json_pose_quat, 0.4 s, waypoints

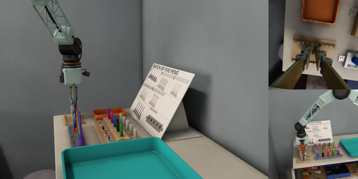R 835 -504 828, 0 0 -100, -100 -2 0, 16. Camera -449 -431 1223, 94 -28 -21, -29 -96 -1
{"arm": {"position": [0.835, -0.504, 0.828], "rotation": [0.000, -0.714, 0.700, 0.001], "gripper": 0.016}}

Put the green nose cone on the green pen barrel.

{"arm": {"position": [0.836, -0.509, 0.826], "rotation": [0.002, -0.714, 0.700, -0.002], "gripper": 0.008}}
